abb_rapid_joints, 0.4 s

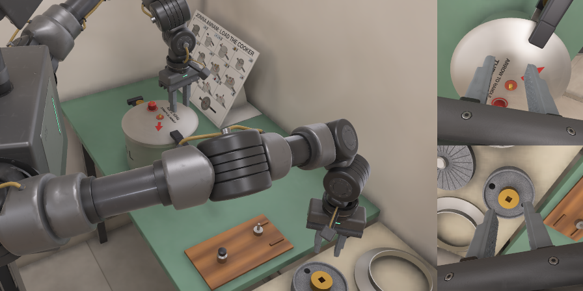R joints 107 7 -134 52 -65 38 71, 680 -220 197, 0 0 -100, -91 41 0, 32. L joints 125 45 -122 125 -72 17 -72, 435 317 242, -1 1 -100, -85 -53 0, 37. Torso joints 741. Base. Camera 291 -803 988, 18 76 -62, 98 -20 3
T_ROB_R: MoveAbsJ [106.6,6.9,-133.9,51.9,-65.3,38.1,71.5], vmax, fine, tool0;
T_ROB_R: g_MoveTo 31.5;
T_ROB_L: MoveAbsJ [125.2,45.3,-122.2,125.3,-71.7,16.5,-72.2], vmax, fine, tool0;
T_ROB_L: g_MoveTo 36.7;
Set_torso [740.9];
Set_base [0.0,0.0,0.0];

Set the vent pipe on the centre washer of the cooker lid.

T_ROB_R: MoveAbsJ [106.6,6.9,-133.9,51.9,-65.3,38.0,71.5], vmax, fine, tool0;
T_ROB_L: MoveAbsJ [114.3,29.0,-118.1,110.9,-68.0,14.2,-28.1], vmax, fine, tool0;
Set_torso [742.0];
Set_base [-0.1,0.0,0.0];
